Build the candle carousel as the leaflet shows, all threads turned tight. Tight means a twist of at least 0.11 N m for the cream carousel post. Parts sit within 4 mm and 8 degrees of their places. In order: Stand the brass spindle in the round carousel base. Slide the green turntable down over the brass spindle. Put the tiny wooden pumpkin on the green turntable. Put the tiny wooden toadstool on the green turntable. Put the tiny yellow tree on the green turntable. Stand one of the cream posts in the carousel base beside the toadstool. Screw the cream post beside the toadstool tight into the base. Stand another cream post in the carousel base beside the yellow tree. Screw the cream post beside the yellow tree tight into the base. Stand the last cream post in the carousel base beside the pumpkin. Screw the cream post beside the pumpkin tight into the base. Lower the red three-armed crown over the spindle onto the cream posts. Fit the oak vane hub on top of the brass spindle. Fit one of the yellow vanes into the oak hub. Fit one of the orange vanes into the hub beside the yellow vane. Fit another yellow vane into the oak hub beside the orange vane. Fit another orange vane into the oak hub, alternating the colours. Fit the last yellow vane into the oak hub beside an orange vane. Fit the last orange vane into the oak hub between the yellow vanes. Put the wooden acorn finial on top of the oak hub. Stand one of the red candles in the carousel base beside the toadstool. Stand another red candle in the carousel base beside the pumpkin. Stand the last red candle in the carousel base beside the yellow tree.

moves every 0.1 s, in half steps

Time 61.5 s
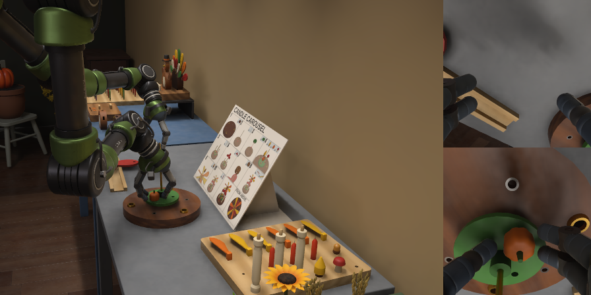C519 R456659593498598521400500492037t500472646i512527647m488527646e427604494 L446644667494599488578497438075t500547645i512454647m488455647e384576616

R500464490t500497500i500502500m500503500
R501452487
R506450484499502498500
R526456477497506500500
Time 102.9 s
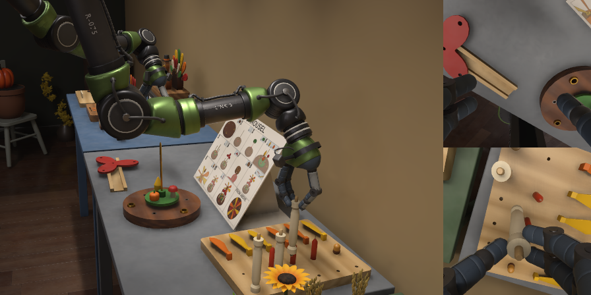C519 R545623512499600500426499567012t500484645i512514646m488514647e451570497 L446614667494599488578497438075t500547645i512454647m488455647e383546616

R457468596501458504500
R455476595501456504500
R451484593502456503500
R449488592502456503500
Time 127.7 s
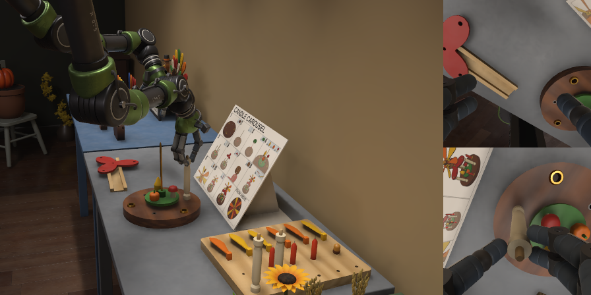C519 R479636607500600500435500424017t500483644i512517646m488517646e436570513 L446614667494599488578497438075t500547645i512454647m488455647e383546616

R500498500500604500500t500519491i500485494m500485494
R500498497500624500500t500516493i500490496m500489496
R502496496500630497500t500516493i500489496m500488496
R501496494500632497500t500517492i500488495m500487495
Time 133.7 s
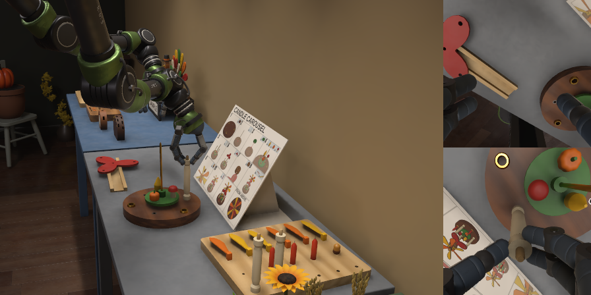C519 R479636606499600501405499533011t500485643i512513645m488514645e438565528 L446614667494599488578497438075t500547645i512454647m488455647e383546616

R498496494499632498500t500516493i500487495
R498496494497624500500t500508497i500493498m500493498
R498498497497612500500t500500499i500500501m500500501
R499498498498566501500t500499500i500501500m500501500
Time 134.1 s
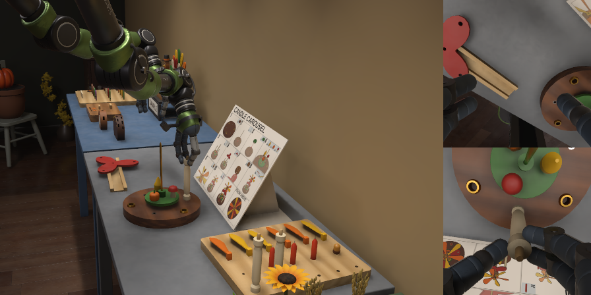C519 R479636606500600500451500587014t500484643i512514646m488515646e443557541 L446614667494599488578497438075t500547645i512454647m488455647e383546616

R499498498498500501500t500499500i500502500m500502500
R500498497498438501500
R500498497500398500500
R502496496500378500500
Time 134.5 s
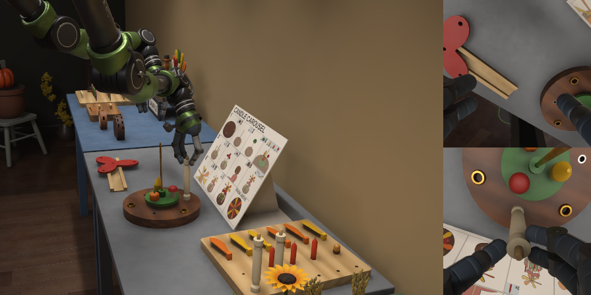C519 R479636606499600500423499564017t500483644i512516646m488517646e441559538 L446614667494599488578497438075t500547645i512454647m488455647e383546616

R502496496500370500500t500501499
R502496499499368498500i500499499
R502498499500368497500
R500500500502370499500
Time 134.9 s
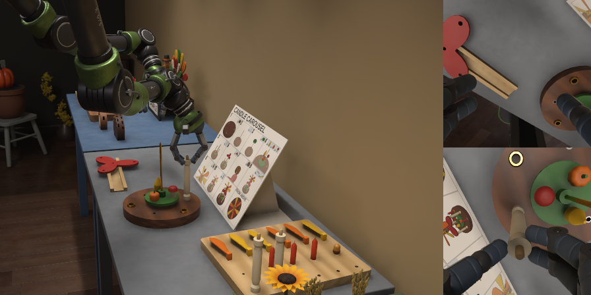C519 R479636607499600499401499487016t500483643i512516645m488517646e437566525 L446614667494599488578497438075t500547645i512454647m488455647e383546616

R500500500502370499500
R501498502502378499500t500498501m500499500
R500498500502390499500t500504500i500495499m500495499
R499498498502436499500t500512496i500489496m500488496
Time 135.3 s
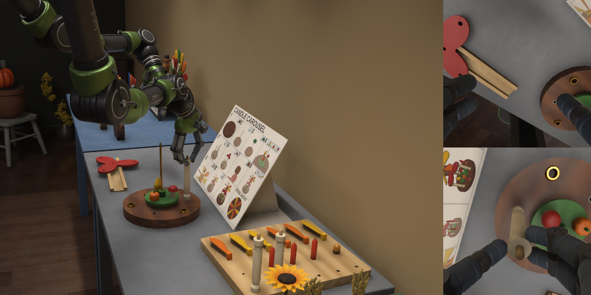C519 R479636607500600499434499425015t500483643i512515645m488515645e436570515 L446614667494599488578497438075t500547645i512454647m488455647e383546616

R500500497502500499500t500521490i500482493m500482493
R500500497502562499500t500518491i500484493m500485493
R500498497500602500500t500513495i500488496m500488496
R502498496500622500500
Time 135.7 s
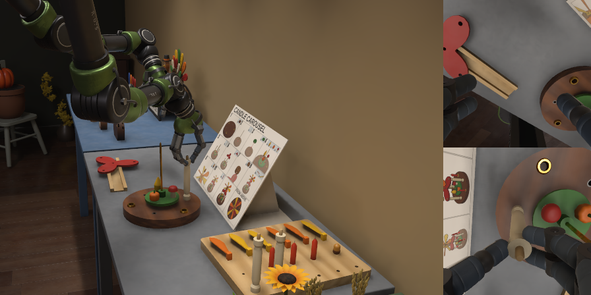C519 R479636607499600499411499453011t500485643i512513645m488514645e436569516 L446614667494599488578497438075t500547645i512454647m488455647e383546616

R502496496502630499500t500514495i500488496m500488496
R501498494500632497500t500516493i500486495m500486495
R501498494499632498500t500517492m500485494
R499498496499632498500
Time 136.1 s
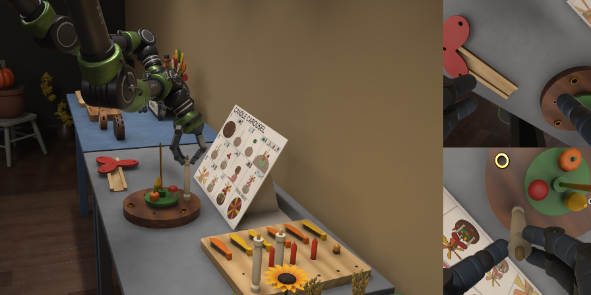C519 R479636606499600500405499533011t500485643i512513645m488514645e438565528 L445614667494599488578497438075t500547645i512454647m488455647e383546616

R498498494499632498500t500516493m500486494
R498498494499624498500t500508497i500493498m500493498
R498498497498610501500t500500501i500499500m500500501
R498500497498564501500t500499500i500501500m500502500
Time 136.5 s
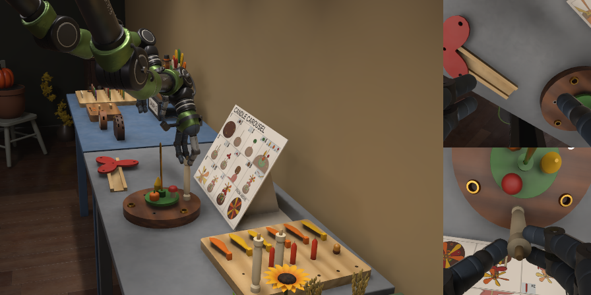C519 R479636606500600500452500588013t500484644i512514646m488515646e443556541 L446614667494599488578497438075t500547645i512454647m488455647e383546616

R499500498498500501500t500498500i500502500m500502500
R500500497500438500500t500499499
R500498497500398500500
R502496496500378500500
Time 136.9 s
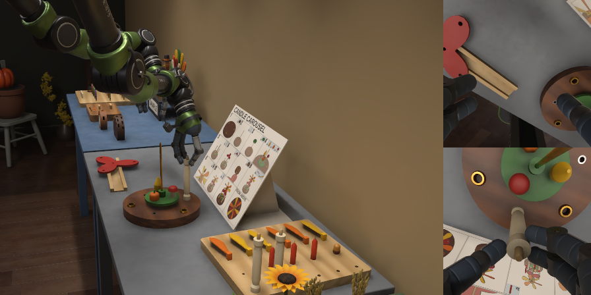C519 R479636606499600500423499564017t500482643i512516646m488516646e442559538 L446614667494599488578497438075t500547645i512454647m488455647e383546616

R502496496502370499500
R502496499502368499500
R503498500502368499500
R501498502502368499500
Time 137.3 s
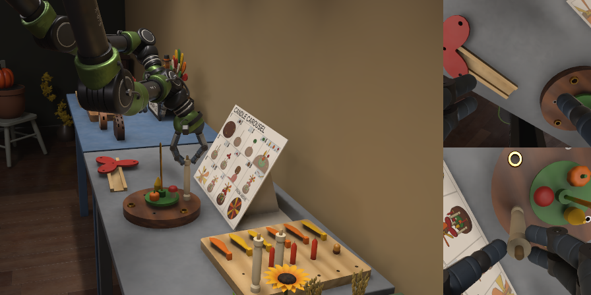C519 R479636607499600499401499487017t500482643i512516646m488516646e437566525 L446614667494599488578497438075t500547645i512454647m488455647e383546616

R501500502502368499500
R500500500503376498500t500497502
R500498500503392498500t500502500i500497499m500497499
Rt500510497i500491497m500490497
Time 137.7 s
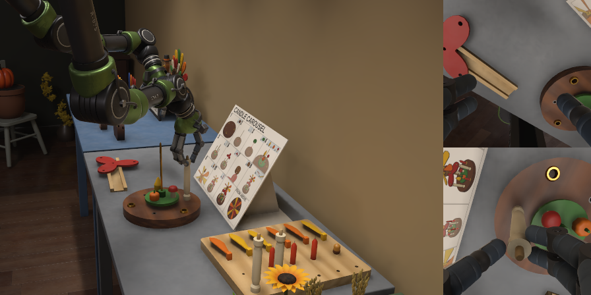C519 R479636607500600499434500425017t500482644i512516646m488516646e436570514 L446614667494599488578497438075t500547645i512454647m488455647e383546616

R500498497502502499500t500520491i500484494m500483493
R500500497501562502500t500521489i500481492m500481491
R502498499500602500500t500521490m500480492
R502496499500622500500t500517492i500485494m500483493
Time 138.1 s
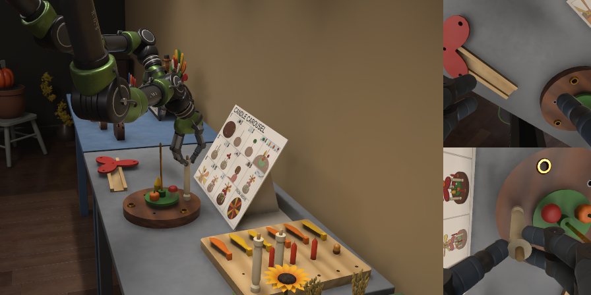C519 R479636607499600499411499454011t500485642i512513645m488514645e436569516 L446614667494599488578497438075t500547645i512454647m488455647e383546616

R502496496500630497500t500512495i500489496m500487495
R501496494500632497500t500514494i500487495m500486494
R501496494499632498500t500516494i500486495m500484494
R499496496499632498500t500517493i500485494
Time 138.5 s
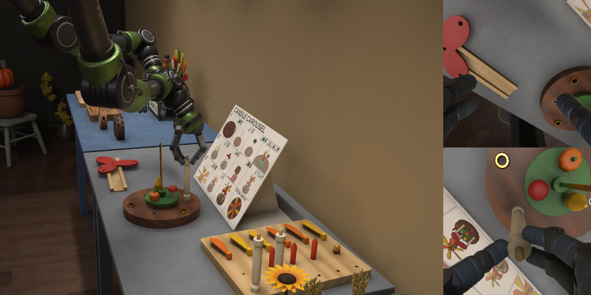C519 R479636606499600500405499532011t500485643i512513645m488514646e438565528 L445614667494599488578497438075t500547645i512454647m488455647e383546616

R498498494499632498500
R497498495499624498500t500508497i500492497m500492497
R498500497498612501500t500500499i500501500m500500499
R498500497498582501500t500501500i500499500m500499500
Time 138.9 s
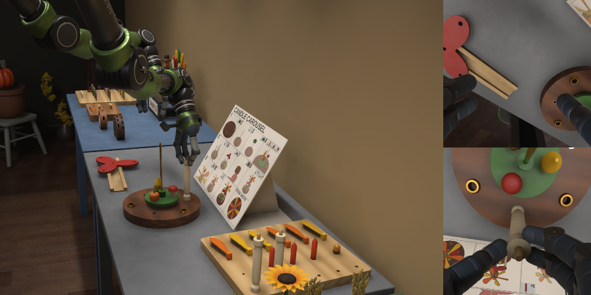C519 R479636606501600501452500588013t500483643i512514645m488514646e443556541 L446614667494599488578497438075t500547645i512454647m488455647e383546616

R498500497498546501500i500499500m500499500
Rt500496502i500502501m500501501
Rt500499501i500499500m500498500
Rt500503499i500497499m500496498
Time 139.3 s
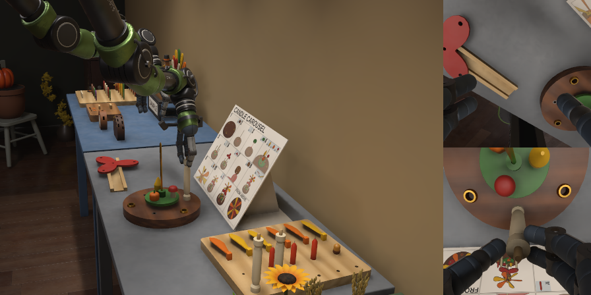C519 R479636606501600500464500593015t500482644i512514646m488515646e445554545 L446614667494599488578497438075t500547645i512454647m488455647e383546616

Rt500503499i500498499m500497499
R499498496t500502500i500498500
R499498496501496502500t500500501i500499500m500499500
R499498496501470502500t500501500i500499500m500499500
R502498496500438500500t500499500i500501500m500501500
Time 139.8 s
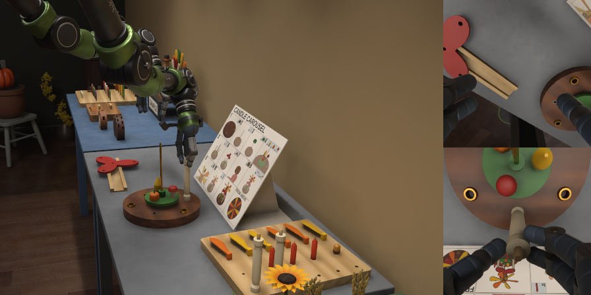C519 R479636606500600500454500589015t500482645i512514646m488515646e445554544 L446614667494599488578497438075t500547645i512454647m488455647e383546616

R502496496500404500500t500498500i500502500m500502500
R502496496500384500500t500498500
R502496496500374500500t500499500
R500498497502370499500t500501500
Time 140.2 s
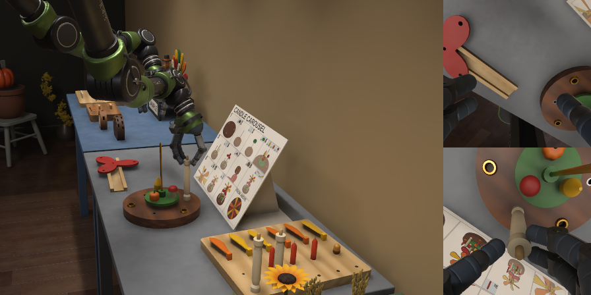C519 R479636606499600500407499538019t500480645i512517646m488517646e440562533 L445614667494599488578497438075t500547645i512454647m488455647e383546616

R502498499502368499500
R500498500502368499500t500501499
R501498502502368499500
R501498502502372499500t500502499i500498499m500498499
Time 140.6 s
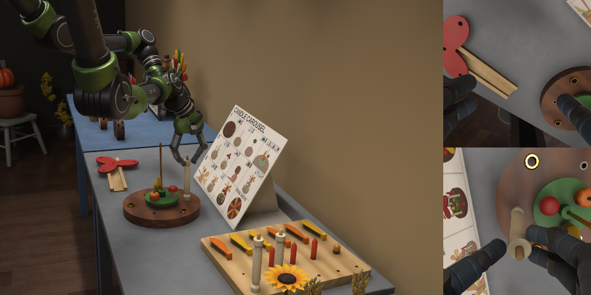C519 R479636607499600499409499458018t500481644i512517646m488517646e436568520 L446614667494599488578497438075t500547645i512454647m488455647e383546616

R500500500502384499500t500502500
R500500500503408498500t500501502i500499501m500501501
R499500498504468499500t500501500i500499500m500498500
R499500498503532500500t500511496i500490497m500490497
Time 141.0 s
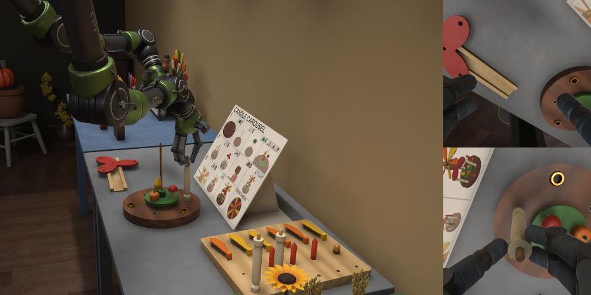C519 R479636607501600500435500424016t500483645i512515646m488517647e436570513 L446614667494599488578497438075t500547645i512454647m488455647e383546616

R499498498501586502500t500518491i500485494m500484493
R502498499500614500500t500511495i500491497m500489496
R502496499500628500500t500509497i500493498m500490497
R500496497502632499500t500509497
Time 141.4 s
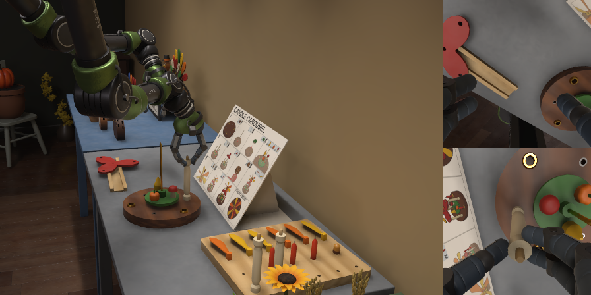C519 R479636607499600500402499482012t500485644i512513646m488515646e436568520 L446614667494599488578497438075t500547645i512454647m488455647e383546616

R500496497500632497500t500510496i500492497m500489496
R499496496499632498500t500511496i500491497m500488496
R499496496498632501500t500510496i500492497m500489496
R499496496498630501500t500507497i500494498m500492497
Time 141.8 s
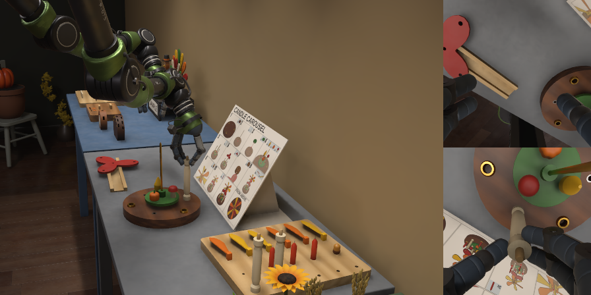C519 R479636606499600501419499559012t500485644i512513646m488515646e440562534 L445614667494599488578497438075t500547645i512454647m488455647e383546616

R499496496498618501500t500503499i500498499m500497499
R499498498497594500500t500499500i500501500m500501500
R499498498498534501500t500498500i500502500m500502500
R500498500498470501500t500497500i500503500m500503500
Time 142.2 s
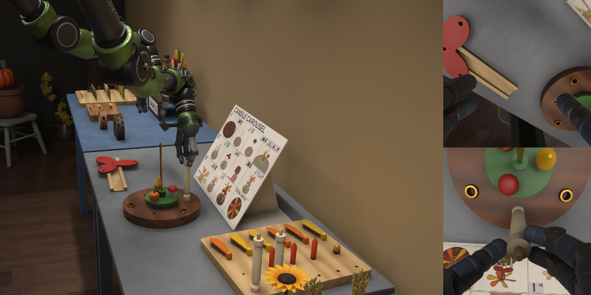C519 R479636606500600500453500588016t500482644i512515646m488516646e444555543 L446614667494599488578497438075t500547645i512454647m488455647e383546616

R500498497500414503500
R501498494500386500500
R501496494500372500500
R500496497502370499500t500501500
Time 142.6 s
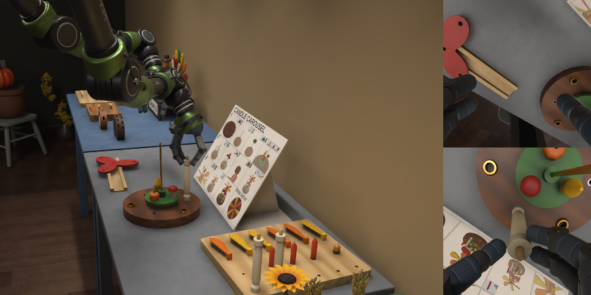C519 R479636606499600500407499537020t500481644i512517646m488519646e439562533 L446614667494599488578497438075t500547645i512454647m488455647e383546616

R502496499502368499500
R502498499502370499500
R501500502500370500500t500499500i500502500m500501500
R501500502502372499500t500497501i500502501
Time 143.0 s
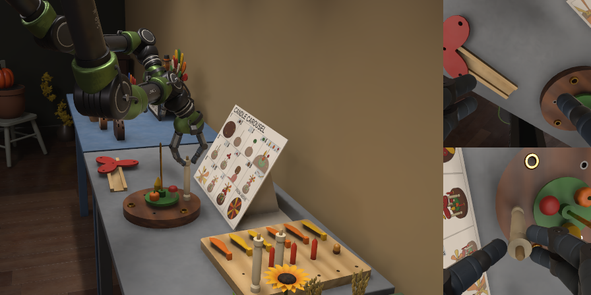C519 R479636607499600499409498458020t500481644i512517646m488519646e436568520 L446614667494599488578497438075t500547645i512454647m488455647e383546616

R500500500502382499500t500500501i500499500m500498499
R499498498503408498500i500498500m500497500
R499498498503468498500t500503501i500497500m500496500
R499500496502532499500t500504499i500496499m500497499
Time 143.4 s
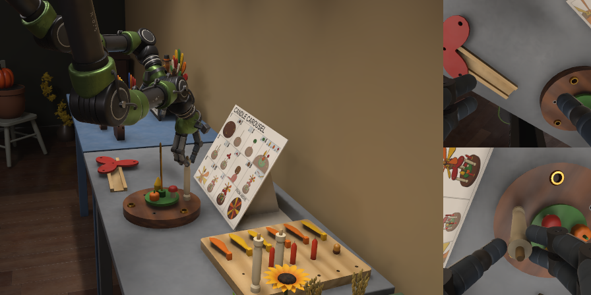C519 R479636607500600500435500424017t500482645i512516646m488517646e436570513 L446614667494599488578497438075t500547645i512454647m488455647e383546616

R500500497500586500500t500513494i500490496m500490496
R502498499500614500500t500515493i500488496m500488496
R502496499500628500500t500507497i500495498m500494498
R500496497502632499500t500508497i500494498m500493498
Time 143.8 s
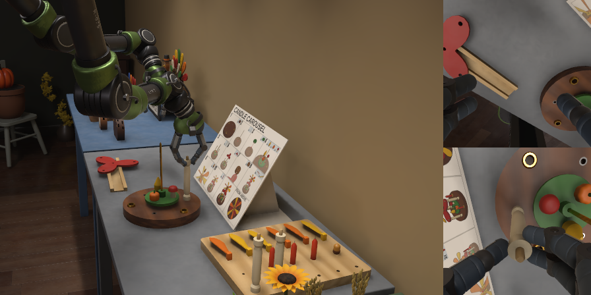C519 R479637607499600500402499482013t500485644i512514645m488515646e436568520 L446614667494599488578497438075t500547645i512454647m488455647e383546616

R499496496500632497500t500510496i500492497m500491497
R499496496499632498500t500512495i500490496m500490496
R499496496497632500500t500513494m500489496
R499496496498630501500t500510496i500492497m500492497
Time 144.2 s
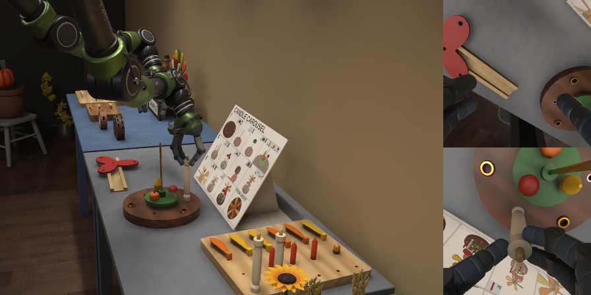C519 R479637606500600501420499560012t500485644i512513645m488515645e440562534 L446614667494599488578497438075t500547645i512454647m488455647e383546616

R498496497497618500500t500503499i500498499m500497499
R498496497498594501500t500499500i500501500m500501500
R499496498498532501500t500497500i500503500m500503500
R499498498498468501500t500498500
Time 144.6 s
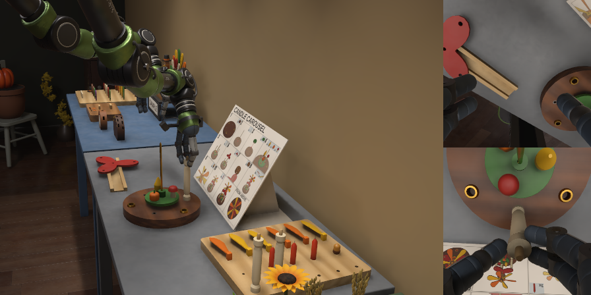C519 R479636606500600500452500588017t500482644i512516645m488517645e444555543 L446614667494599488578497438075t500547645i512454647m488455647e383546616

R500498497500414500500
R499496496500386500500
R502496496500374500500
R503496498500370500500i500501500
